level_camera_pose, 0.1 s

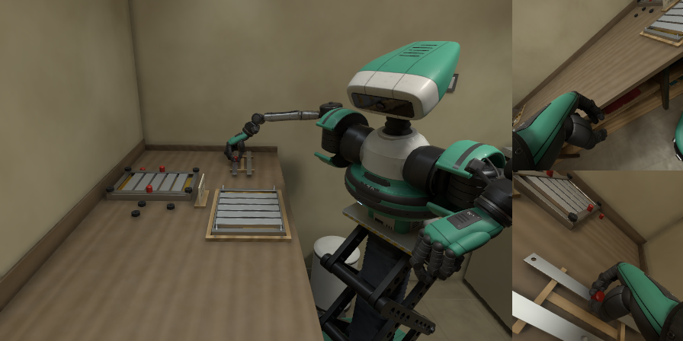R -86 542 1456, -2 100 0, -100 -2 -3, 8, tips 16 31 124, 24 49 123, 6 60 124, -10 43 56, -22 42 51. L 324 380 468, 1 100 1, 100 -1 5, 16, tips 15 -31 125, 23 -61 126, 7 -62 126, -10 -40 66, -21 -39 59. Base. Camera 573, 1 38 93, 100 -3 0
R478635614498600500400498497008t500500500i500500500m500500500r500500500l500500500 L581595367501600501600499505016t500500500i500500500m500500500r500500500l500500500 B500500500

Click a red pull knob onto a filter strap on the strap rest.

R479639615499600500400499497000t502525491i497493497m500488495 L581595368501600501600499505016l500500499
